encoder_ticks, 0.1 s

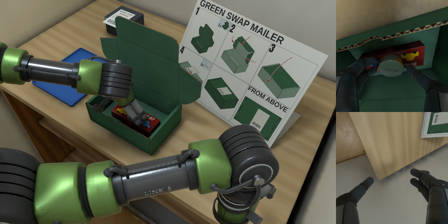R joints 32 1 95 -12 -99 -33, 463 -455 123, 51 -11 -85, 86 8 50, 79, tips 0 -49 146, 12 48 147, -12 48 147. L joints -42 13 65 -42 -91 -44, 489 -18 52, 30 -4 -95, 12 99 0, 65, tips 0 40 145, 12 -43 146, -12 -40 147. Torso joints 840. Base. Camera 164 -521 724, 45 48 -75, 73 -68 0
2410,2055,3124,1916,922,1668,79,0,-49,146,12,48,147,-12,48,147,1568,2193,2788,1576,1012,1546,65,0,40,145,12,-43,146,-12,-40,147,840,0,0,2048

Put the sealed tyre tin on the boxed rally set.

2359,2032,3179,1939,921,1672,80,0,-49,146,12,48,147,-12,48,147,1566,2178,2848,1575,977,1517,65,0,41,145,12,-42,146,-12,-40,147,840,0,0,2048
